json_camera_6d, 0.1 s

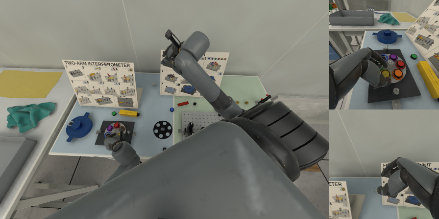R 0 -257 552, -62 23 75, 29 -83 48, 19, tips 17 22 123, 26 71 125, 6 44 75, -13 40 66. L -269 152 637, 1 -13 99, 98 -18 -3, 20, tips 17 -20 124, 25 -69 125, 6 -44 67, -13 -41 59. Base. Head -28 60. Camera 673, 0 -49 -87
{"right": {"position": [0.000, -0.257, 0.552], "rotation": [-0.735, -0.513, -0.444, 0.286, -0.828, 0.483], "gripper": 0.019, "thumb": [0.017, 0.022, 0.123], "index": [0.026, 0.071, 0.125], "middle": [0.006, 0.044, 0.075], "ring": [-0.013, 0.040, 0.066]}, "left": {"position": [-0.269, 0.152, 0.637], "rotation": [-0.181, -0.976, -0.125, 0.983, -0.178, -0.034], "gripper": 0.020, "thumb": [0.017, -0.020, 0.124], "index": [0.025, -0.069, 0.125], "middle": [0.006, -0.044, 0.067], "ring": [-0.013, -0.041, 0.059]}, "base": [0.000, 0.000, 0.000], "head": [-0.493, 1.053]}

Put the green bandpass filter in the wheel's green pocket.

{"right": {"position": [0.000, -0.257, 0.552], "rotation": [-0.734, -0.513, -0.444, 0.286, -0.828, 0.483], "gripper": 0.019, "thumb": [0.017, 0.022, 0.123], "index": [0.025, 0.071, 0.125], "middle": [0.006, 0.044, 0.075], "ring": [-0.013, 0.040, 0.066]}, "left": {"position": [-0.281, 0.138, 0.612], "rotation": [-0.146, -0.982, -0.121, 0.989, -0.141, -0.055], "gripper": 0.020, "thumb": [0.017, -0.021, 0.124], "index": [0.025, -0.071, 0.125], "middle": [0.006, -0.044, 0.073], "ring": [-0.013, -0.040, 0.065]}, "base": [0.000, 0.000, 0.000], "head": [-0.493, 1.053]}
